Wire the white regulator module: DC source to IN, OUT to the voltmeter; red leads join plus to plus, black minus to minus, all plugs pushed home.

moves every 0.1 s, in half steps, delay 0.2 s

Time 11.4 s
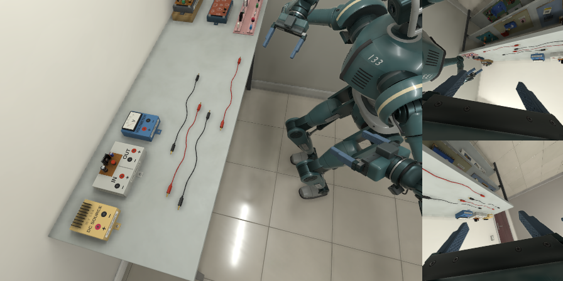C560 R553667446451560437576495436110e583689532 L587658340455541580411492454110e658695301

hold
R500496500 L500496500
R500484500e500484500 L500484500e500484500
R500470500e502470500 L500470500e500470500
R500458500e500458500 L500458500e500460500
R500450500e495452497 L500450500e497452497
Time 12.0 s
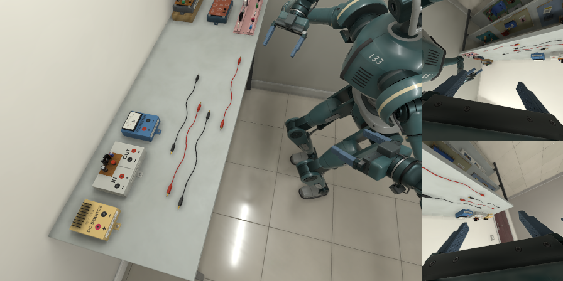C560 R553663446451560437576495436110e583686532 L587654340455541580411492454110e658691301

R500450500e495452497 L500450500e498452498
R500458500e500458500 L500458500e500458500
R500458500e500460500 L500460500e500460500
R500460500e500460500 L500460500e500460500
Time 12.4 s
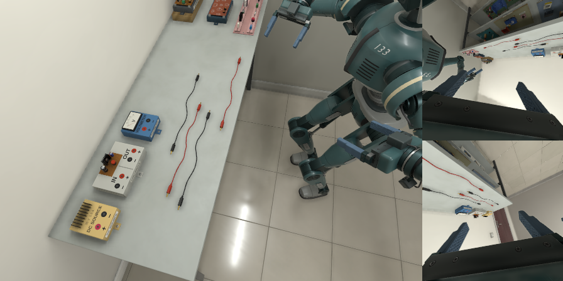C560 R553653446451560437576495436110e582675532 L587643340455541580411492454110e657681300

R500460500e500460500 L500460500e500460500
R500460500e500460500 L500460500e500460500
R500460500e500460500 L500460500e500460500
R500464500e502464500 L500464500e502464502
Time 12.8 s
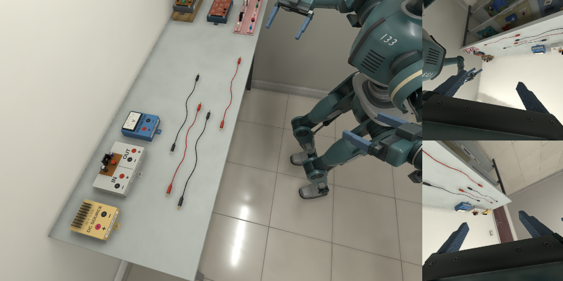C560 R553644446451560437576495436110e582666532 L587634340455541580411492454110e657672300

R500474500e509470504 L500474500e505470505
hold
hold
hold
